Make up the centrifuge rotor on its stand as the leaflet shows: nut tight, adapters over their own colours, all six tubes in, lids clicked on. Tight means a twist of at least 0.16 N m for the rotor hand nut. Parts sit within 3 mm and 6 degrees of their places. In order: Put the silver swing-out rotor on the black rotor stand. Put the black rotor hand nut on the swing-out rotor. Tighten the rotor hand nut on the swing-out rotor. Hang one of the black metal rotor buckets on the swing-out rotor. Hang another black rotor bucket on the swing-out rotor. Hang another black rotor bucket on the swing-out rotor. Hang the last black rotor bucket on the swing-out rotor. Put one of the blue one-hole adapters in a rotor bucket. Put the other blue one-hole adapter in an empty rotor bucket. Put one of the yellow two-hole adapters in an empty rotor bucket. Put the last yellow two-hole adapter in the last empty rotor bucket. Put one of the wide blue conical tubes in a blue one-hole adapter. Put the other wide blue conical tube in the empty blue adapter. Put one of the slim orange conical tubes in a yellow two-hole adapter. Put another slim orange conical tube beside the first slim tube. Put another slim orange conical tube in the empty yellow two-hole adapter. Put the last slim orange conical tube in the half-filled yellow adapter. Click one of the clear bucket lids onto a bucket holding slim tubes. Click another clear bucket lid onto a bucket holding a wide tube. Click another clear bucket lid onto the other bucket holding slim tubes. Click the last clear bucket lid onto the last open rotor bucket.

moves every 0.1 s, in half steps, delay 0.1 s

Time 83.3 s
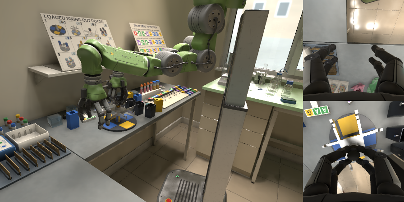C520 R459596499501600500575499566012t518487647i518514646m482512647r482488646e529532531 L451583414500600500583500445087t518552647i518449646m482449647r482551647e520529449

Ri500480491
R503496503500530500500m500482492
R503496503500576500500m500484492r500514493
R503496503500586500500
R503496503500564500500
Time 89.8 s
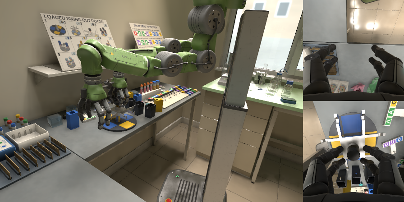C520 R459597499500600501422499563052t519466647i518534647m482531647r482462646e528518531 L451583414500600500583500445087t518552647i518449646m482449647r482551647e520529449

Rm500503500r500504501
Rt500501500
hold
hold
R504496501
R504486501
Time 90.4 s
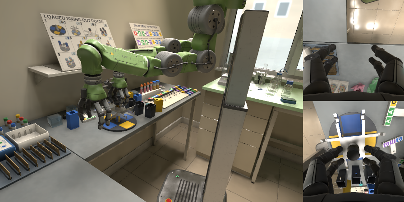C520 R459597500500600501422499563051t518466647i518534647m482533647r482466647e528518531 L451583414500600500583500445087t518552647i518449646m482449647r482551647e520529449

R504472501
R505450510493502506500
R504432523485504511500
R506442550481506516500
R508468574477508519500
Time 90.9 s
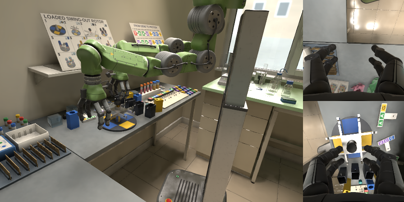C520 R459584504492599492424499565051t518466647i518534647m482533647r482466647e536519538 L451583414500600500583500445087t518552647i518449646m482449647r482551647e520529449

R508494585475508520500
R505512586474508522500
R505520581474508522500
R504522579474508522500
R505520575475510525500
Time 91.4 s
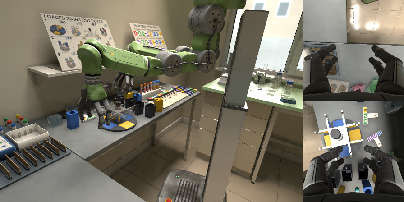C520 R460586525471591470429500571051t518466647i518534647m482533647r482466647e554532555 L451583414500600500583500445087t518552647i518449646m482449647r482551647e520529449

R507520576477510525500
R508520578477510525500
R505522579477508525500
R505524581477508525500
R506524584477510525500
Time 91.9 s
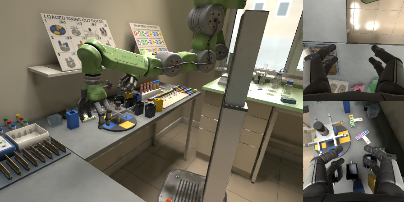C520 R460591546448573456435501576051t518466647i518534647m482533647r482466647e569541563 L451582414500600500583500445087t518552647i518449646m482449647r482551647e520529449

R505524579480508524500
R504520572485506522500
R504514555490506513500
R504508534494504509500
R502504516
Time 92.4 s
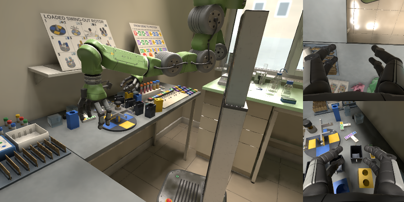C520 R460596562435558450440501580051t518466647i518534647m482533647r482466647e573547567 L451582414500600500583500445087t518552647i518449646m482449647r482551647e520529449

hold
hold
hold
hold
R491510494500498500500e483490504 Le500492500
R479522488
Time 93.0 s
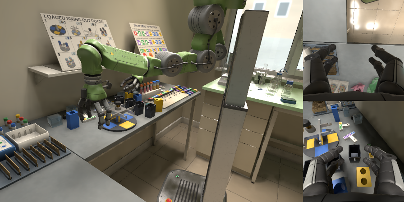C520 R460597562435558450439500579051t518466647i518534647m482533647r482466647e571546567 L451582414500600500583500445087t518552647i518449646m482449647r482551647e520528449

R464534477500498500500
R458540471500498500500
R465530475
R479520483
R493508491
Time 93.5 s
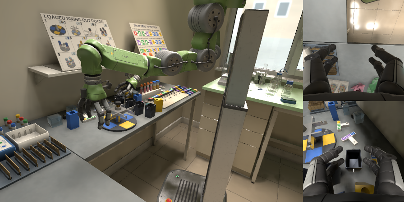C520 R450606556436558449438501579051t518466647i518534647m482533647r482466647e562547568 L451583414500600500583500445087t518552647i518449646m482449647r482551647e520528449

hold
hold
R504498501
hold
hold
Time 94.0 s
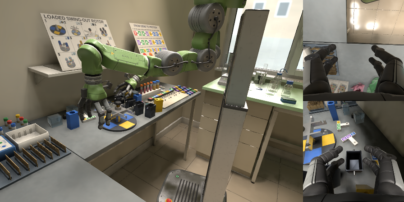C520 R450606556436558449438500579051t518466647i518534647m482533647r482466647e562547568 L451582414500600500583500445087t518552647i518449646m482449647r482551647e520528449

hold
Rt500503500i500497500m500497500r500503500
Rt500505500i500495500m500495500r500505500
Rt500505500i500495500m500495500r500505500
Rt500504500i500495500m500495500r500505500
Rt500504499i500493498m500492498r500507498
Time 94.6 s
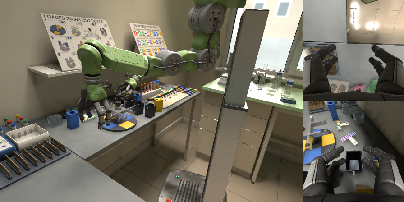C520 R450606556436558449438500579043t518471647i518530647m482530647r482470647e562547568 L451583414500600500583500445087t518552647i518449646m482449647r482551647e520528449

Rt500511496i500483495m500481494r500518494
Rt500517494i500476491m500472490r500527490
Rt500511496i500484494m500476492r500523492
Rt500491503i500512504m500498500r500501500
Rr500501501
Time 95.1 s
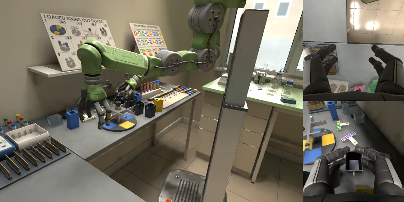C520 R450606556436558449438500579005t518487642i518508639m482528646r482472646e562547568 L451583414500600500583500445087t518552647i518449646m482449647r482551647e520528449

R502494501r500502501
R500484496500502500500m500497500
R496468488500508500500m500496500r500505500
R491444469499516502500
R488428448500518500500
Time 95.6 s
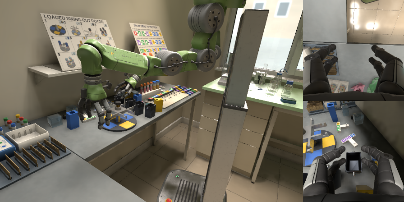C520 R449601554434558452442500581037t518473646i518527646m482527647r482473647e564545566 L451583414500600500583500445087t518552647i518449646m482449647r482551647e520528449

R487420435m500501500r500500499
R491422430500496500500m500501500
R495430425499480502500
R495438419499468502500r500499500
R492458411498462499500
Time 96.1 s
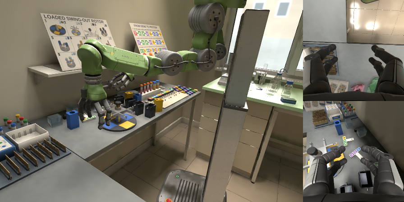C520 R446581535435557451439500580038t518473646i518527646m482527647r482474646e563539561 L451583414500600500583500445087t518552647i518449646m482449647r482551647e520528449

R489480408498460499500
R487498413500466500500
R487512428500474500500
R489514451500482500500
R494510472499490502500
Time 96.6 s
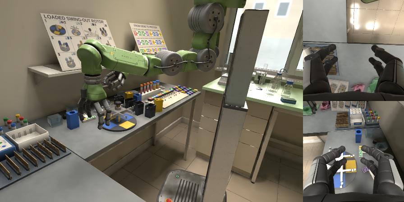C520 R442580512452558434419500558038t518473646i518527646m482527647r482474646e548536558 L451583414500600500583500445087t518552647i518449646m482449647r482551647e520528449

R501504487
hold
hold
hold
hold
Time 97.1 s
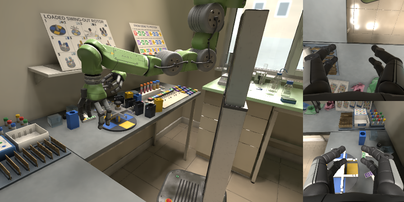C520 R441580509454557432417500556038t518473646i518527646m482527647r482474646e547536557 L451582414500600500583500445087t518552647i518449646m482449647r482551647e520528449

hold
hold
hold
R517502507503500497500t500494500i500506500m500506500r500493500e506488500 Le498492499
R534508511508500495500t500492500i500508500m500509500r500491500
R558514516517500489500
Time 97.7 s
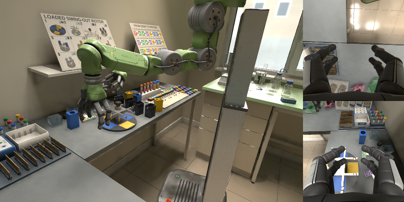C520 R444581511455560434417500556046t518468646i518531646m482531647r482469646e550535557 L451582414500600500583500445087t518552647i518449646m482449647r482551647e520527449

R577520522524500483500
R583518524527500480500
R581518523530498479500
R576518521530498477500
R572518519530500477500
